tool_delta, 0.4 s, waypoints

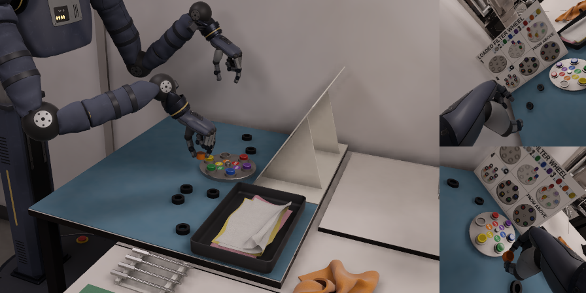R -40 594 1262, 0 100 0, 100 0 -2, 11, tips 15 27 124, 16 62 126, 7 45 63, -10 43 56, -22 41 51. L 34 461 1556, 0 100 0, -92 0 38, 27, tips 15 -18 125, 15 -76 126, 6 -43 74, -10 -40 66, -22 -39 59. Base. Camera 670, 1 41 91, 100 -2 0

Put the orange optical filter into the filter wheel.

R580549508500500488489t501510497i500491497m500500500r500500500l500500500 L500500500500500500499t500500500i500500500m500500500r500500499l500500500 B500500500
